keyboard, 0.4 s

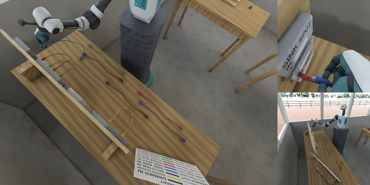R -546 755 605, -1 87 -50, -71 34 61, 2, tips 19 34 106, 19 57 108, 7 45 63, -10 43 56, -22 42 51. Base. Camera 1009, 10 92 38, 99 -11 0

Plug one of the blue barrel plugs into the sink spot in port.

> a3 s4 x2
